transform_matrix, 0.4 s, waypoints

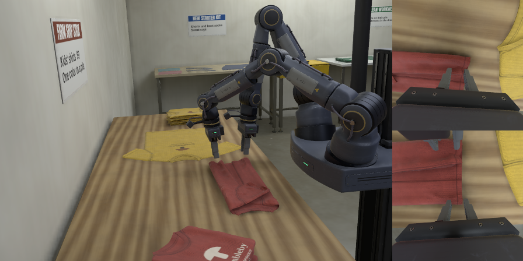R 336 -207 63, 11 0 -99, 5 -100 1, 30. L 462 -189 64, -10 0 -100, 1 -100 0, 30. Base. Camera 679 1285 588, -9 -96 -27, -99 11 -5
right matrix: 0.993 0.053 0.108 0.336 0.053 -0.999 -0.002 -0.207 0.108 0.008 -0.994 0.063; gripper: 0.030
left matrix: 0.995 0.008 -0.099 0.462 0.009 -1.000 0.002 -0.189 -0.099 -0.003 -0.995 0.064; gripper: 0.030
base: 0.000 0.000 0.000

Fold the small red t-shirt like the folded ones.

right matrix: 0.995 0.001 0.104 0.337 0.000 -1.000 0.002 -0.205 0.104 -0.002 -0.995 0.054
left matrix: 0.994 0.000 -0.108 0.463 0.000 -1.000 0.001 -0.204 -0.108 -0.001 -0.994 0.053
